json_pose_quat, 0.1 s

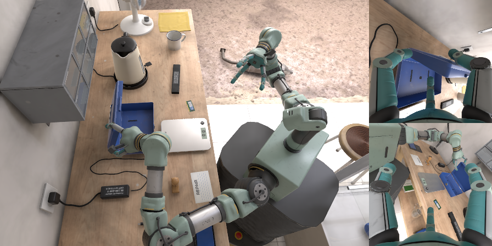R 329 -130 219, -11 96 -25, 99 14 9, 142, tips 0 -82 147, 71 41 147, -71 41 147. L 552 397 171, 84 12 -54, 53 9 84, 83, tips 0 49 147, 43 -25 147, -43 -25 147. Camera 94 571 962, 32 -41 -85, -76 -65 3
{"right": {"position": [0.329, -0.130, 0.219], "rotation": [0.438, -0.496, -0.614, -0.430], "gripper": 0.142, "thumb": [0.000, -0.082, 0.147], "index": [0.071, 0.041, 0.147], "middle": [-0.071, 0.041, 0.147]}, "left": {"position": [0.552, 0.397, 0.171], "rotation": [0.317, 0.568, 0.667, 0.363], "gripper": 0.083, "thumb": [0.000, 0.049, 0.147], "index": [0.043, -0.025, 0.147], "middle": [-0.043, -0.025, 0.147]}}

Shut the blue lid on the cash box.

{"left": {"position": [0.522, 0.367, 0.158], "rotation": [0.308, 0.577, 0.668, 0.355], "gripper": 0.082, "thumb": [0.000, 0.049, 0.146]}}
